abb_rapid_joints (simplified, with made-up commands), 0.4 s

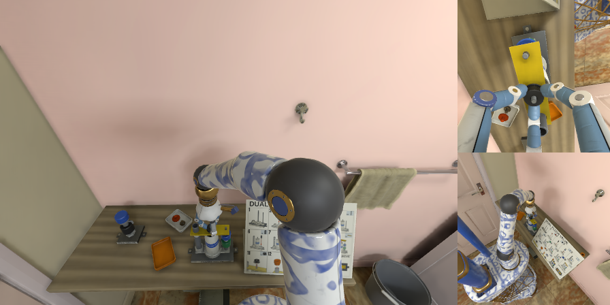R joints -15 18 19 111 -7 52 -103, 414 212 181, 0 0 -100, -76 64 0, 21, tips 0 -18 146, 16 10 146, -16 10 146. Torso joints 532. Base. Camera 29 150 775, 83 -1 -55, -2 -100 0
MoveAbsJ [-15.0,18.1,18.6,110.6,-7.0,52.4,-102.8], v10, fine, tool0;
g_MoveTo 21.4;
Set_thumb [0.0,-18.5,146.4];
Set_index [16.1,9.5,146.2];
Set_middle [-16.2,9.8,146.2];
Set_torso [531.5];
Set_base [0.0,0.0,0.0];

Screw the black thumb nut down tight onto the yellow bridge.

MoveAbsJ [-22.2,17.4,10.2,110.7,-3.7,52.1,-55.5], v100, fine, tool0;
g_MoveTo 6.6;
Set_thumb [0.0,-4.3,140.0];
Set_index [-1.7,-0.7,136.3];
Set_middle [1.2,-1.1,136.2];
